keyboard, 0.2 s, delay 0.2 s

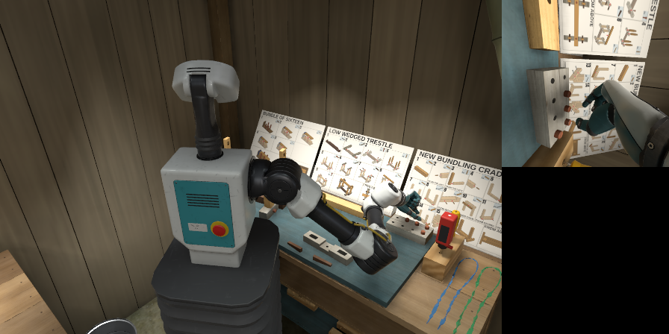R 571 852 1150, 71 68 -18, 24 0 97, 14, tips 15 26 125, 15 67 126, 6 43 74, -10 40 66, -22 39 60. Base. Camera 960, -3 47 88, 100 7 0

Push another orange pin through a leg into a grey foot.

> d1 f11 w1 x1
